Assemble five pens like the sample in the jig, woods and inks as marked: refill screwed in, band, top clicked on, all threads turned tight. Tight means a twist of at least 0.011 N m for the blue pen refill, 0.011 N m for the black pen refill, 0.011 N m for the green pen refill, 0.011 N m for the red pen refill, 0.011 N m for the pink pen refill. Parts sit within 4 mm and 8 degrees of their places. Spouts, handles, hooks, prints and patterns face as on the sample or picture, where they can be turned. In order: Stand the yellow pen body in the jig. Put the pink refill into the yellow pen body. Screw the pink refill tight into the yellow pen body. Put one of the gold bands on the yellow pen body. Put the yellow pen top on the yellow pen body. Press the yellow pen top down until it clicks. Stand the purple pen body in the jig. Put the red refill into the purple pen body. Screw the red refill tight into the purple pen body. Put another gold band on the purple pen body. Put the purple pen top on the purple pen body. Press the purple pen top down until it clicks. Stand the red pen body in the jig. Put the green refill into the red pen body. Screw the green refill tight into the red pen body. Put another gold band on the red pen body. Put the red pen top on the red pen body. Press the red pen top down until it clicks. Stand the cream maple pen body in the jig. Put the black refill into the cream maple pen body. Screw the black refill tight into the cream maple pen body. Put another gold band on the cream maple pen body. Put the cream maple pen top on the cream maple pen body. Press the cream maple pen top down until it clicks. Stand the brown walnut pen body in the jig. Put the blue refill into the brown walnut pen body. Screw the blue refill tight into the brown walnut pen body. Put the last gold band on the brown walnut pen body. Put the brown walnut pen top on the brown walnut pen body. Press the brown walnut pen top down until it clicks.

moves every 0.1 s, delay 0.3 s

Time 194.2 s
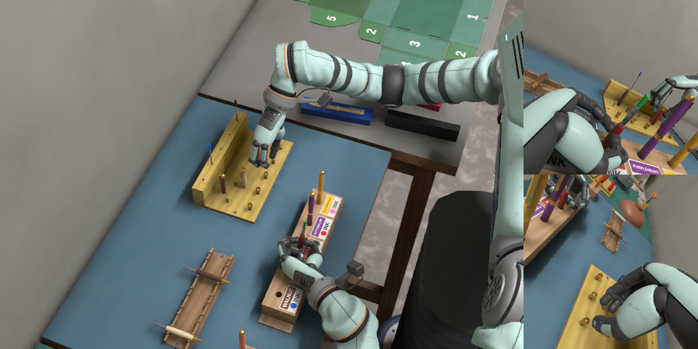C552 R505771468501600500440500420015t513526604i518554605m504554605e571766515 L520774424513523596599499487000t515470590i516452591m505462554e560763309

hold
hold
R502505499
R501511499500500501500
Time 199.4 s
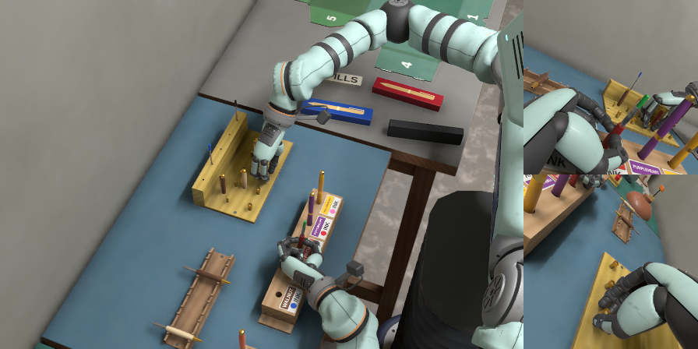C552 R504782468500600501440500420006t513530604i518549605m503548606e573738535 L520774424513523596599499487000t515470590i516453591m505462554e560763309

Rt500503499i500498499m500498500
Rm500497499
Rt500504498i500497498m500496499
Rt500504499
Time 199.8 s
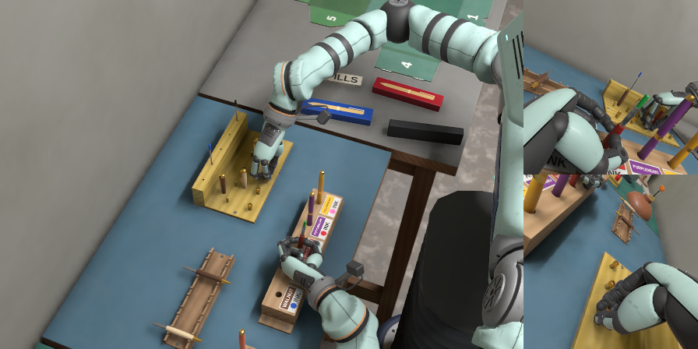C552 R504782468500600501440501420003t513532605i518545606m503550605e573738535 L520774424513523596599499487000t515470590i516453591m505462554e560763309

hold
Ri499498500
Ri499499500
R501495500
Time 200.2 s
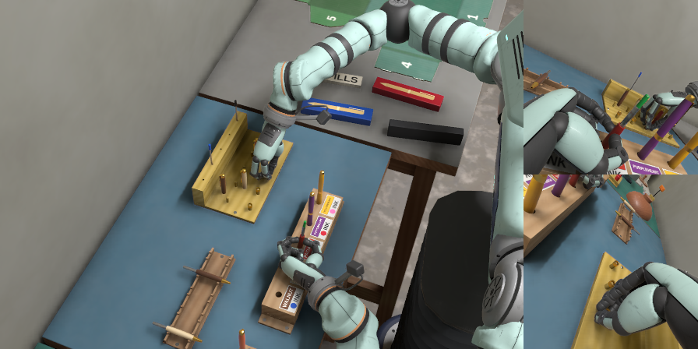C552 R504782468500600501440501420001t513533604i518544605m503549605e573738535 L520774424513523596599499487000t515470590i516453591m505462554e560763309

R501490500
R501481500
R501472500
R503466493499501501500
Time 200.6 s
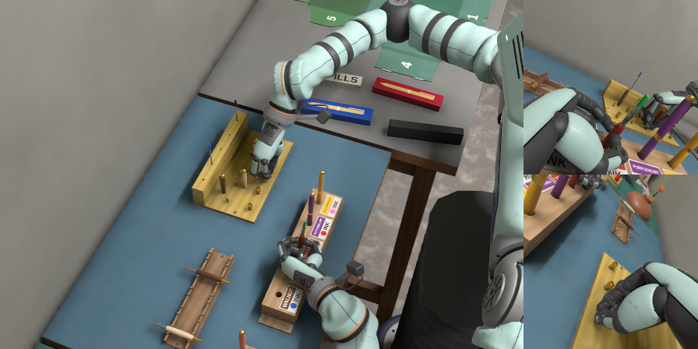C552 R504781468500600501440501420001t513533604i517544605m503549606e573737535 L520774424513523596599499487000t515470590i516453591m505462554e560763309

R505462481499503501500
R507465468499506502500
R508472456498508503500
R509477451498509503500t500504499m500496499
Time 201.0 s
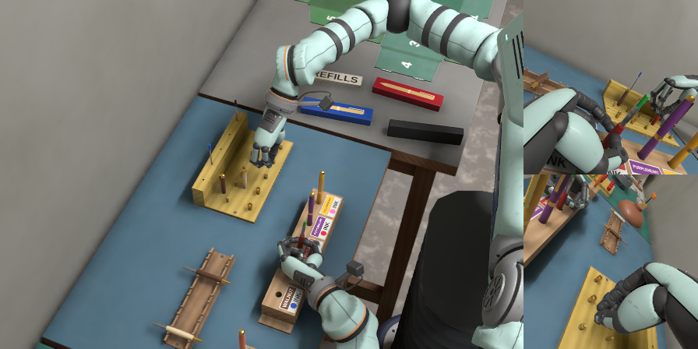C552 R505768466499600500439499421001t513533604i517544605m503549606e572731535 L520774424513523596599499487000t515470590i516453591m505462554e560763309

R510478450498509504500t500505498
R511479451497509504500i500498499
R513481453497509503500
R519487460498507502500m501496498
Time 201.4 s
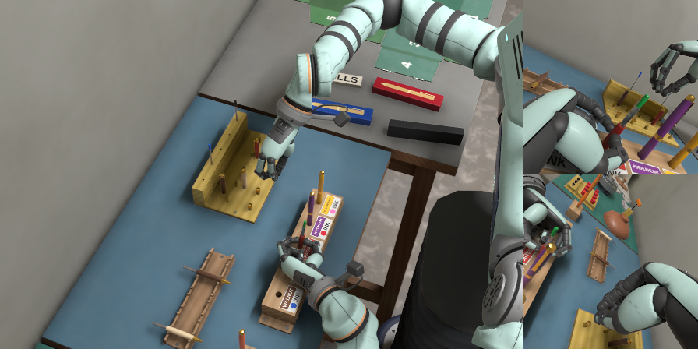C552 R508757446495600498430495429000t513533604i517544605m503548606e564723529 L520774424513523596599499487000t515470590i516453591m505462554e560763309

R526495472499504501500
R527501483
R523505490 L502498501
R515505495499500500500
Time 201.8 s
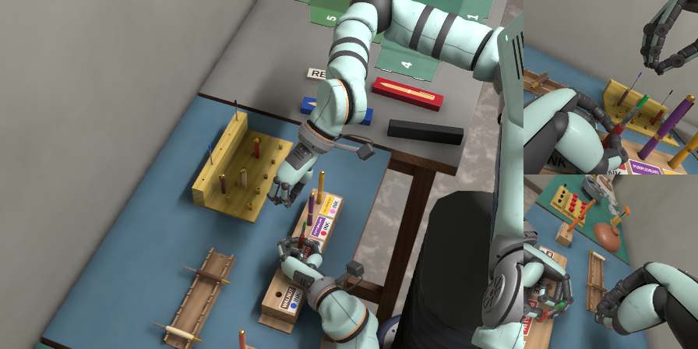C552 R515751427491600497422491438000t513534604i517543605m503548606e555716516 L520774424513523596599499487000t515470590i516453591m505462554e560763309

R507502498t499504499i500499500
R503500500
hold
Ri500499500
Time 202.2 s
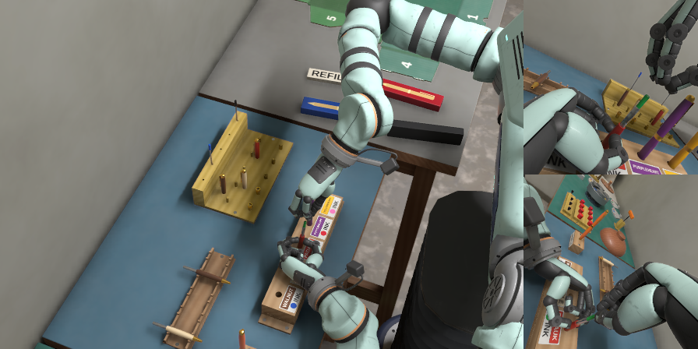C552 R523753423490599496422490438000t513533604i517543605m504548606e553716513 L520774424513523596599499487000t515470590i516452592m505462554e560763309

R501500501
R500504500501500500500
R500506500501500499500
R500506500
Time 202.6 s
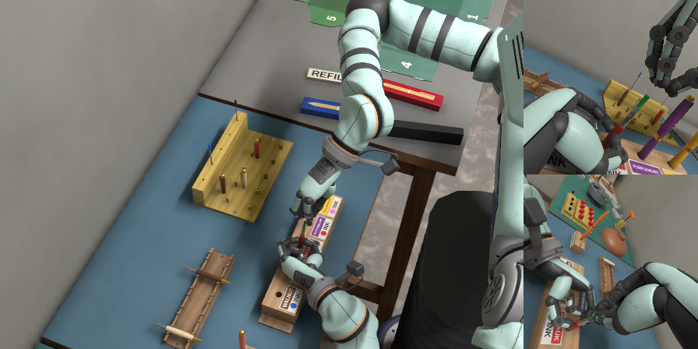C552 R523753422490599496422490438000t513533604i518543605m504548606e553716513 L520774424513523596599499487000t515470590i516452592m505462554e560763309

R501504500
hold
hold
R501499501
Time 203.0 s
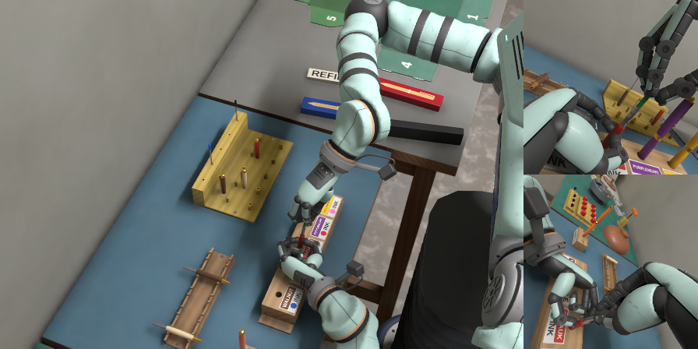C552 R522756422491600497422491438000t513533604i518543605m504548606e553718512 L520774424513523596599499487000t515470590i516452592m505462554e560763309

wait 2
R502500501
R502501501
R501501501
hold
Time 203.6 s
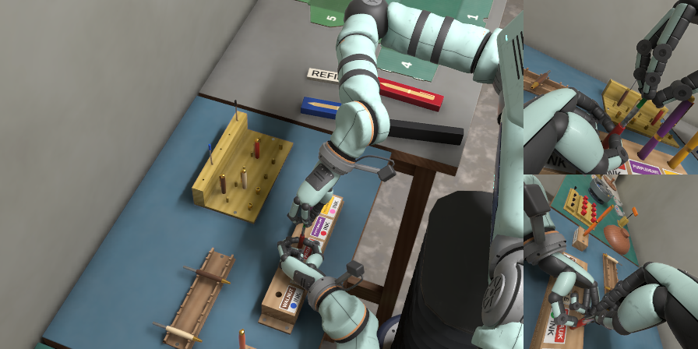C552 R522757422491600497422491438000t513533604i518543605m504548606e553718512 L520774424513523596599499487000t515470590i516452592m505462554e560763309

hold
R502499501
hold
hold
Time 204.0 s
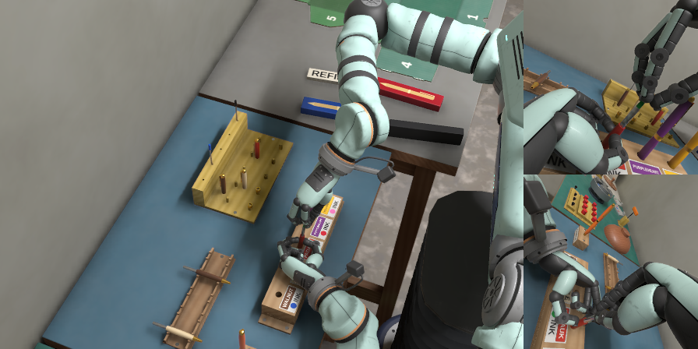C552 R522757422491600497422491438000t513533604i518543605m504548606e553719512 L520774424513523596599499487000t515470590i516452592m505462554e560763309

R501502500
R501506500
R501509501500500499500
R500511500501500499500 L501498501
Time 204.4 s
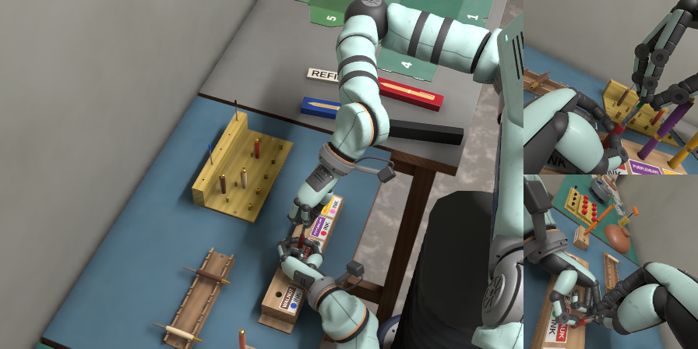C552 R522758422491600497422491438000t513533604i518543605m504548606e553719512 L520774424513523596599499487000t515470590i516452592m505462554e560763309

R498511499502500497500 L500498500
R496511499502500494500
R497510499501500495500 L500499500
R499508500501500497500 L500499500
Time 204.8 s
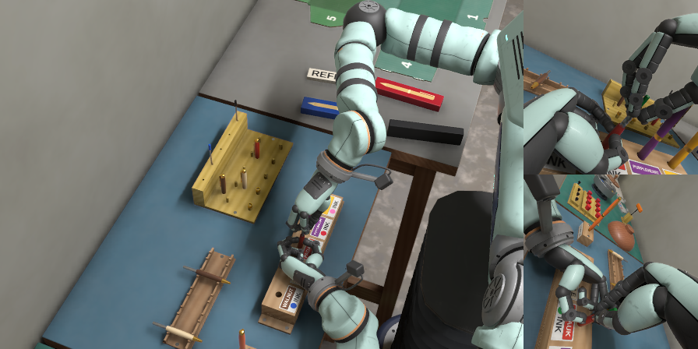C552 R522763422493600498422493438000t513533604i518543605m504548606e553722512 L520774424513523596599499487000t515470590i516453592m505462554e560763309

R500503501
hold
hold
R501499500t499503499m500497499
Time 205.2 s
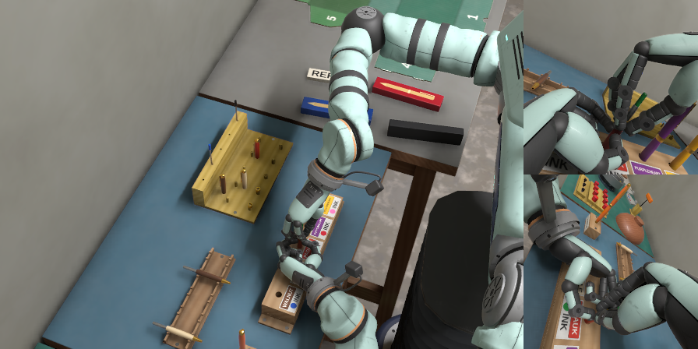C552 R520767422500600500422500438000t513533604i518543605m504548606e552724510 L519774423513523596599499487000t515470590i516453592m505462554e560763309

Rt500501500i500500499m500499500
Rt500499500i500501500m500501500
Rt500499500i500502500m500501500
Rt500498500i500503501m500502500
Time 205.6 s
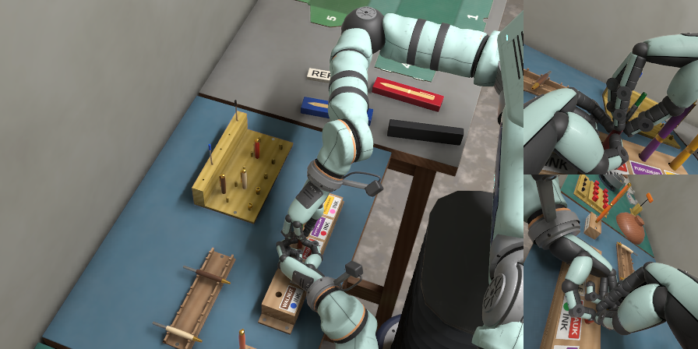C552 R520767421500600500422500438001t513533604i518543605m504548606e552724509 L519774423513523596599499487000t515470590i516453592m505462554e560763309

Rt500498500i500503500m500503500
Rt500495500i500508500m500506500
Rt500494500i500509500
Rm500503499
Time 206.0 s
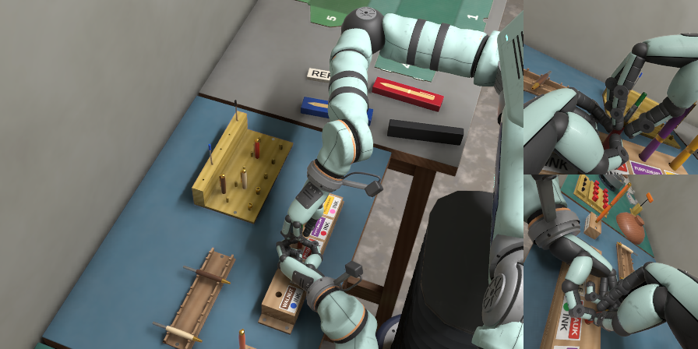C552 R520767421500600500422500438005t513531605i518545605m504550606e552724509 L519774423513523596599499487000t516470590i516453592m505462554e560763309

Rm500500499
hold
hold
R501497501
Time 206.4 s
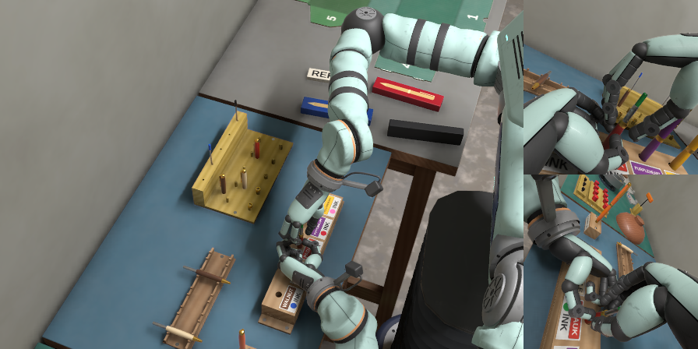C552 R520767421500600500422500438017t513525605i518554605m504555605e552724509 L519774423513523596599499487000t515470590i516453592m505462554e560763309

R501488501
R501477501
R500470501
R497470503
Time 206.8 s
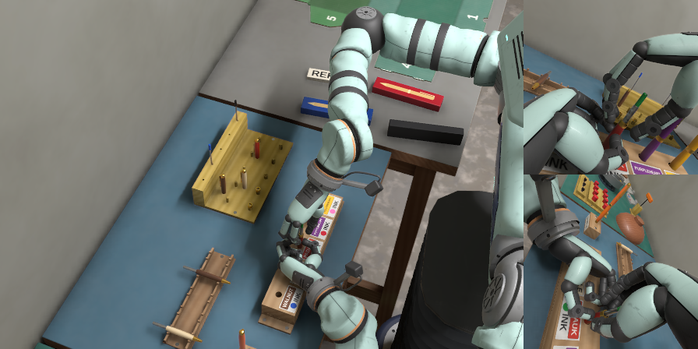C552 R520767421500600500422500438018t513524605i518555605m504555605e552724509 L519774423513523596599499487000t515470590i516453592m505462554e560763309

R483478512500498500500
R470489524500496500500
R473498538500490500500e512517523
R484503548500483500500
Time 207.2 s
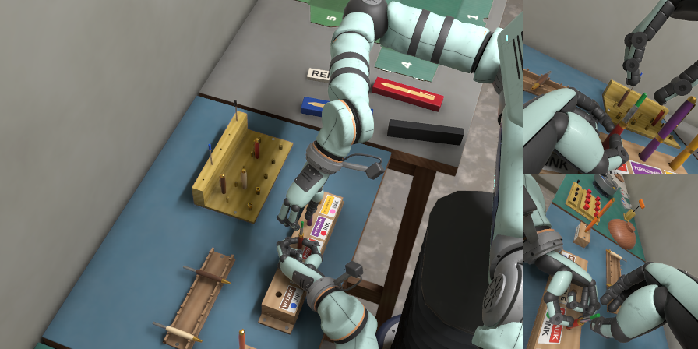C552 R518755422500600500422500437018t513524605i518555605m504555605e552716510 L519774423513523596599499487000t515470590i516453592m505462554e560763309

R492505552500480500500
R495504552500479500500
R495504552500479500500
R494505552501479501500
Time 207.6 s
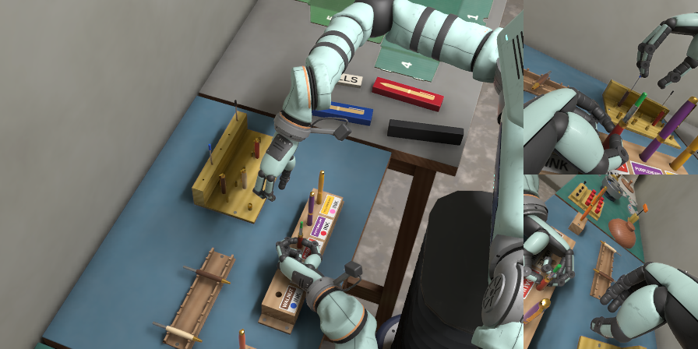C552 R508755440500600500435500424018t513524605i518555605m504555605e557721519 L519774423513523596599499487000t515470590i516453592m505462554e560763309

R494505551501479501500
R494506550501479500500
R494510546501481500500
R493514538501485500500
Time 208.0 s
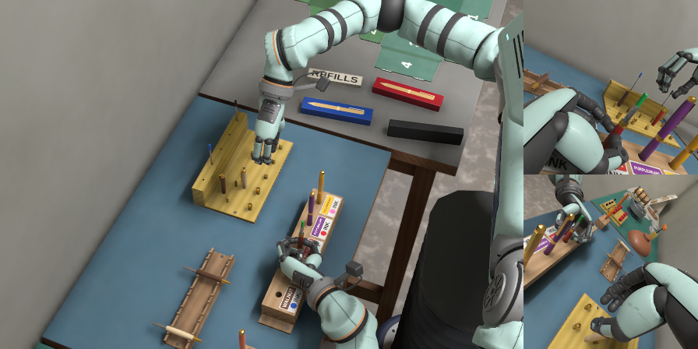C552 R505757463500600500462500407018t513524605i518555605m504555605e566727530 L519774423513523596599499487000t515470590i516453592m505462554e560763309

R493516523501491500500
R495516509
R497509502
R500502499501500500500
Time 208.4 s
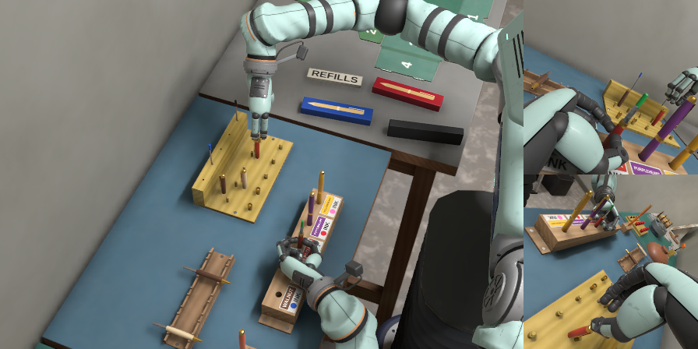C552 R501763482500600499487499401018t513524605i518555605m504555605e568730532 L519774424513523596599499487000t515470590i516453592m505462554e560763309

hold
hold
hold
hold
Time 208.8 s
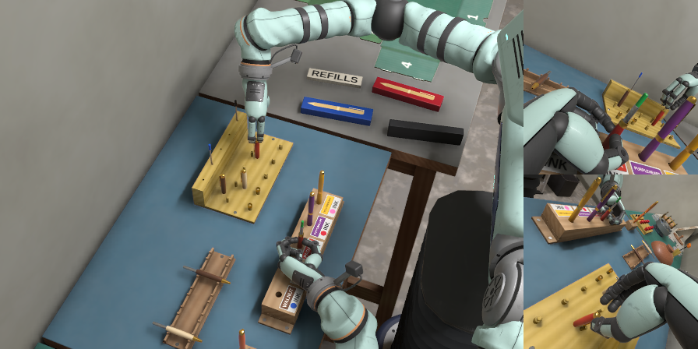C552 R500767483500600500488500401018t513524605i518555605m504555605e567732531 L519774423513523596599499487000t515470590i516453592m505462554e560763309

hold
R501498499
Lt500498499i501505497
hold
hold
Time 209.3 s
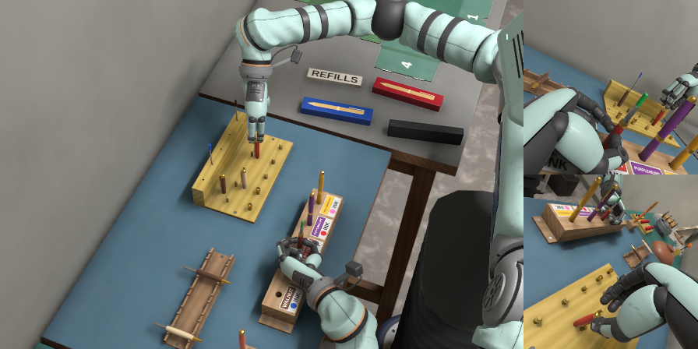C552 R500767483500600500488500401018t513524605i518555605m504555605e567732531 L519774423513523596599499487000t515470590i516453592m505462554e560763309

R501501500500486500500
R501505500500473500500
R500509500500475500500
R501512500500484500500
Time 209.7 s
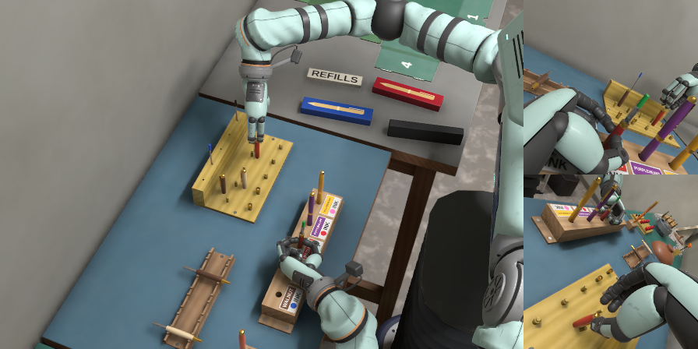C552 R500767483500600500488500401018t513524605i518555605m504555605e567732531 L519774423513523596599499487001t515471590i516453591m505462554e560763309

R502512500500493500500
R502512500
R502507500
hold
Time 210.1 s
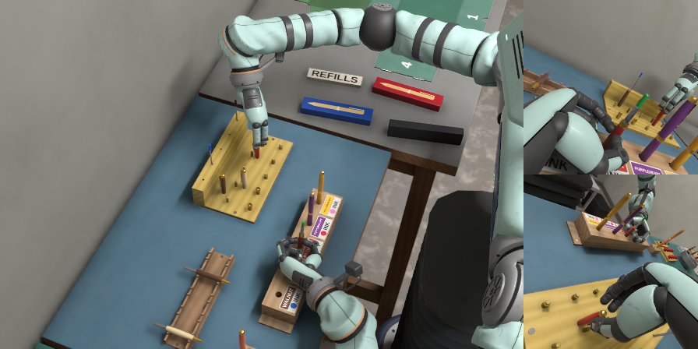C552 R499771483500600500522500402018t513524605i518555605m504555605e561733524 L519774423513523596599499487001t515471590i516454591m505462554e560763309

hold
R501498500
Rt500504500i500497500m500498500
Rt500506500i500494500m500496500
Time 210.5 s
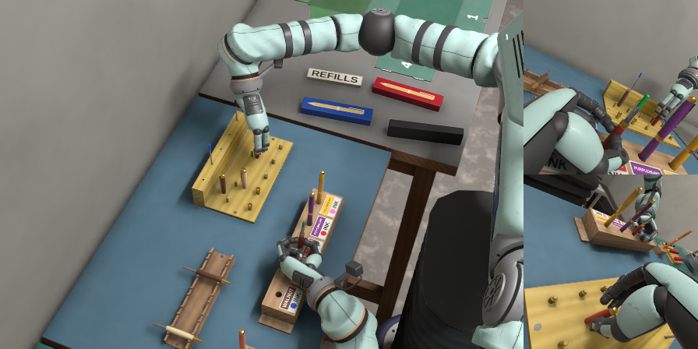C552 R500775483500600500523500403018t513524605i518555605m504555605e561736523 L519774423513523596599499487001t515471590i516454591m505462554e560763309

Rt500506500m500496500
Rt500506500i500494500m500495500
Rt500505500i500494500m500495500
Rt500505500i500494500m500495500
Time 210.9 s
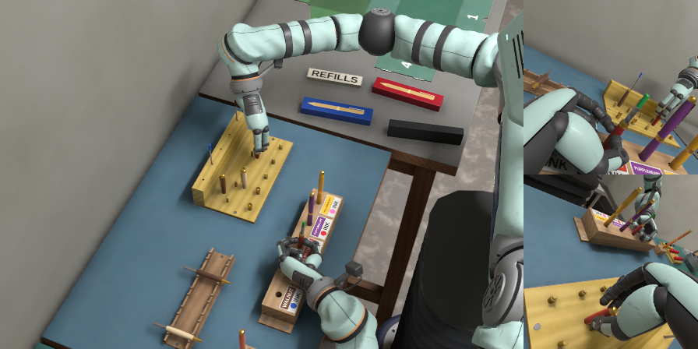C552 R500775483500600500523500403013t513527605i518552606m504553605e561735523 L519774423513523596599499487001t515471590i516454591m505462554e560763309

Rt500502499i500497499m500500499
Rt500506497i500497498m500499499
Rt500507497
Rm500497499
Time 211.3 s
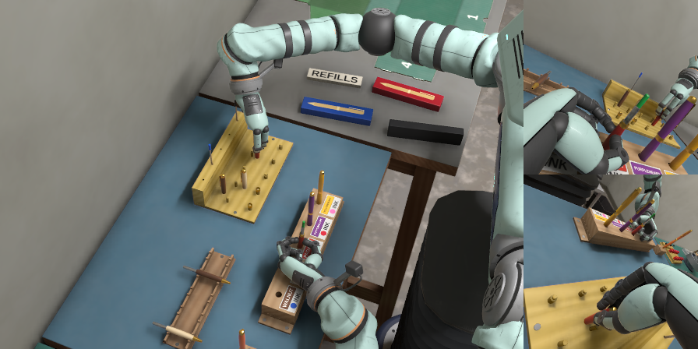C552 R500775483500600500523500403003t513532605i518546606m503548606e561735523 L519774423513523596599499487001t515471590i516454591m505462554e560763309

Rt500504499m500496499
Lt500496499i500503498
hold
R501497500t499504499
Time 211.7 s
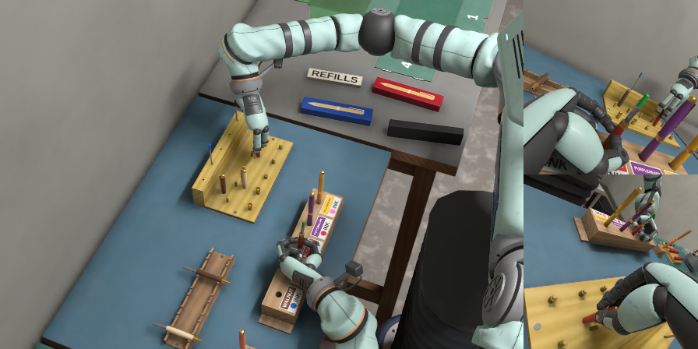C552 R500775483500600500523500403000t513534604i518544605m503550605e561735523 L519774423513523596599499487001t515471590i516454591m505462554e560763309

R501491500
R501482500
R502470500
R502461497500501500500
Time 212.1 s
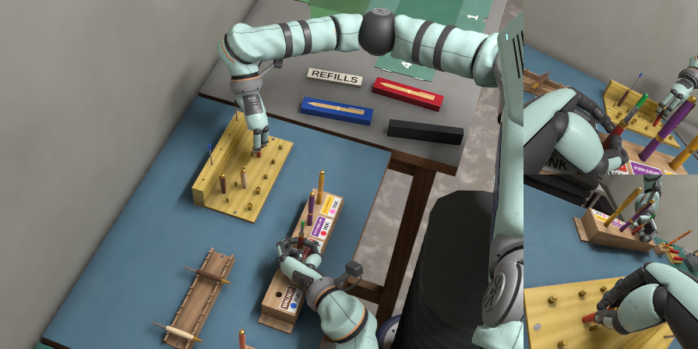C552 R500774483500600500523500403000t513533604i518544605m503549606e561735523 L519774423513523596599499487000t515471590i516453591m505462554e560763309

R504460484500510500500i500499500m501496498
R506464469500521500500t499505498
R507473457500528500500
R508480449500533500500t499506498
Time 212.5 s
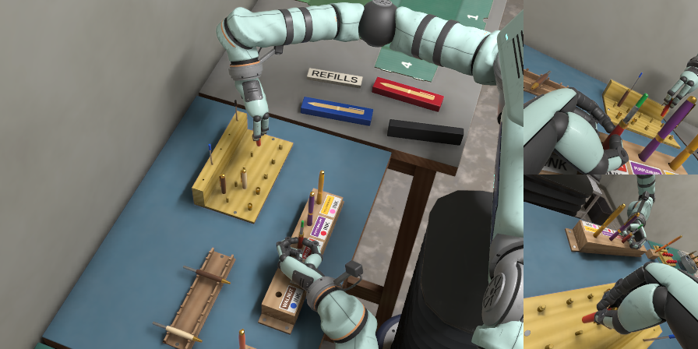C552 R500763482500600500522500403001t513533604i518544605m503549606e561729524 L519774423513523596599499487000t515471590i516453591m505462554e560763309

R509483446499536501500
R509484445499536501500m500495498
R509483445499535501500
R509484445499536501500
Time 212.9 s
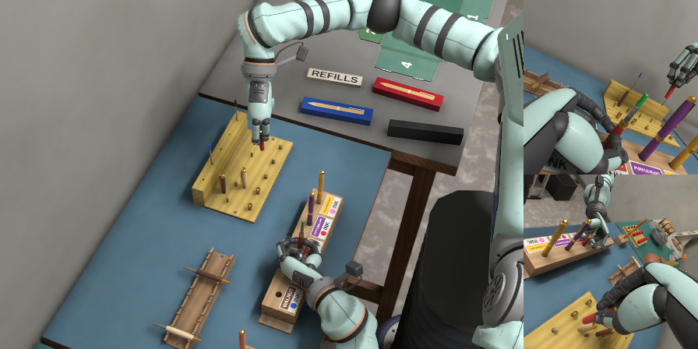C552 R502751465501600501482502402000t513533604i518544605m504549606e562723527 L519774423513523596599499487000t515471590i516453591m505462554e560763309

R511485446498536501500
R514487450499534501500
R522493462499531500500
R528499474499528500500
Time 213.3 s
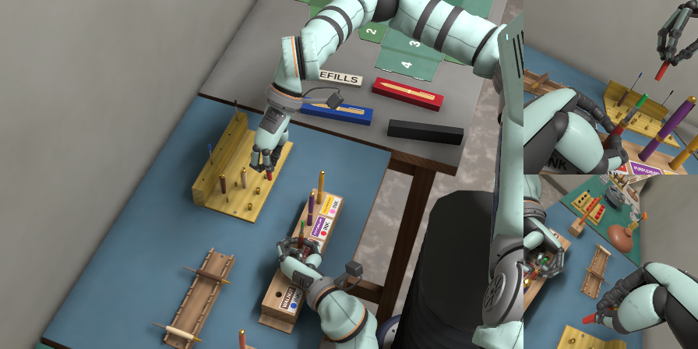C552 R506744441500600501433501425000t513534604i518544605m504549606e558711520 L519774423513523596599499487000t515471590i516453591m505462554e560763309

R526504485499521501500
R520506493499514501500
R511503498500507500500
hold
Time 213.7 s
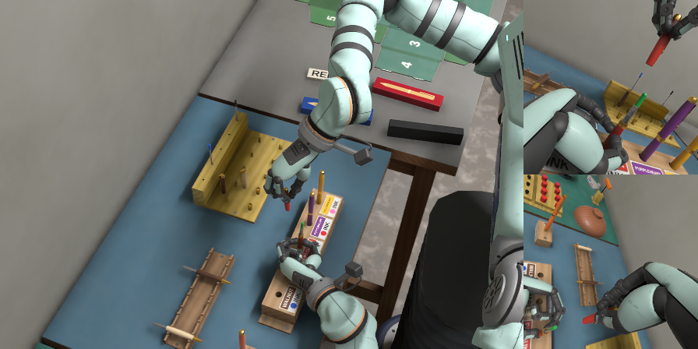C552 R515742423500600501407501464000t513534604i518544605m504549606e554695505 L519774423513523596599499487000t515471590i516453591m505462554e560763309

hold
R503502501499500502500
R504506502498501504500
R504506503498501504500
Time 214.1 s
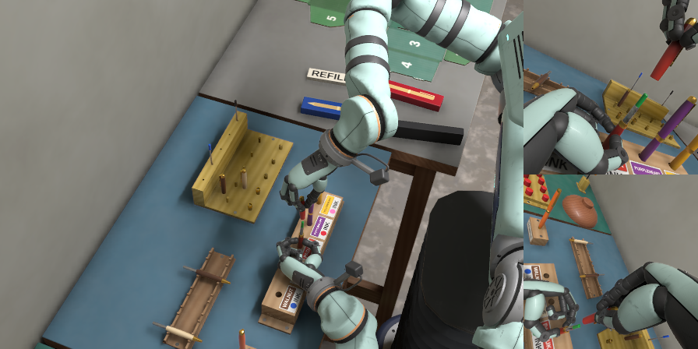C552 R520744421500600500403500477000t513534604i518544605m504549606e554691501 L519774423513523596599499487000t515471590i516453591m505462554e560763309

R504505503499500504500
R502503502
hold
hold
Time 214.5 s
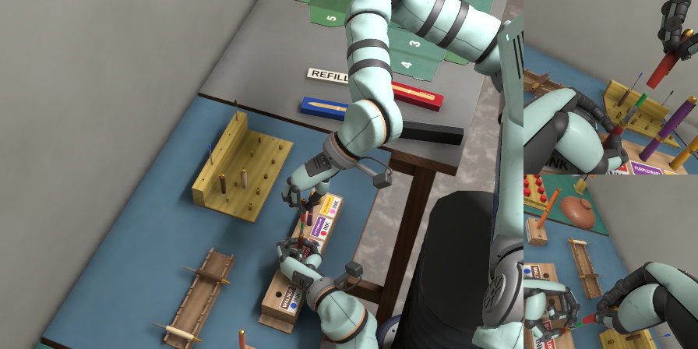C552 R520746422495600498403495478000t513534604i518544605m504549606e553692502 L519774423513523596599499487000t515471590i516453591m505462554e560763309

hold
hold
R502498501
R502498502
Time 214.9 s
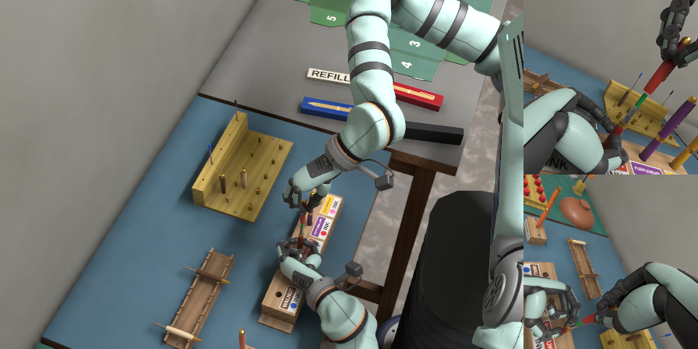C552 R520747422493600498403493478000t513534604i518544605m504549606e553693502 L519774423513523596599499487000t515471590i516453591m505462554e560763309

hold
hold
hold
R502500501498500500500
R502501502497500500500
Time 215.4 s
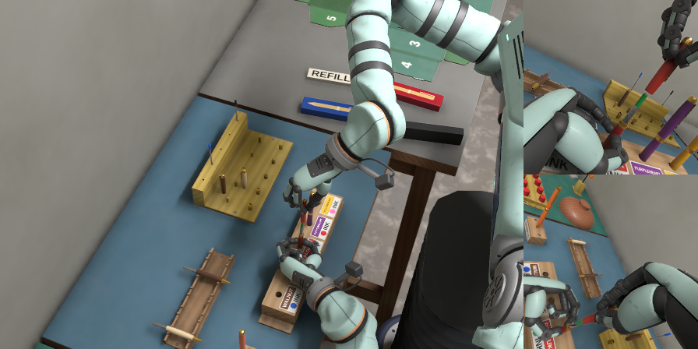C552 R521747422493600498403493477000t513534604i518544605m504549606e553693502 L519774423513523596599499487000t515471590i516453591m505462554e560763309

R501502502498500501500
R501502501
hold
hold
